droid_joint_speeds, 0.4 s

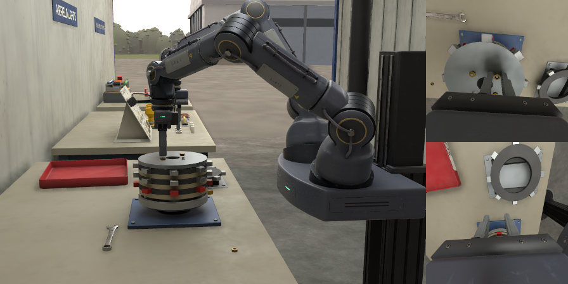R joints 9 26 4 90 -24 64 -84, 488 -297 1038, 0 1 -100, -100 0 0, 33. L joints -20 60 25 68 -40 73 -127, 518 -72 1001, 1 0 -100, 0 -100 0, 19. Torso joints 571. Base. Camera 520 1378 1289, -10 -98 -18, -99 10 0

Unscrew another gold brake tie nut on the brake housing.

[0.00, 0.00, 0.00, 0.00, 0.00, 0.00, 0.00, 0.70, 0.00, 0.00, 0.00, -0.01, 0.01, 0.01, 0.00, 0.93, 0.000, 0.000, 0.000, 0.000]
